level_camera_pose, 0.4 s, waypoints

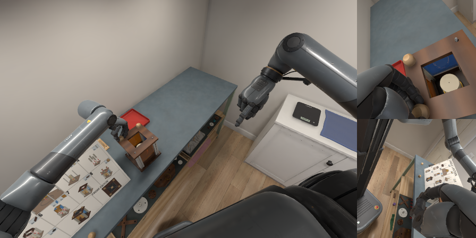R 256 393 358, 3 100 -1, -86 3 -51, 0, tips 35 77 94, 30 110 121, 6 40 65, -13 37 60. L -287 599 396, -14 95 -28, -40 -31 -86, 18, tips 17 -30 123, 25 -65 125, 6 -64 124, -13 -40 63. Base. Camera 799, 0 76 65, 100 0 0
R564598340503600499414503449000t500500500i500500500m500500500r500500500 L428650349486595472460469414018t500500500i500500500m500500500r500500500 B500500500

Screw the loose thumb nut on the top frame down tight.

R564598339 L428650348469595494407469482003t501491498i500506499m500505498r500500496
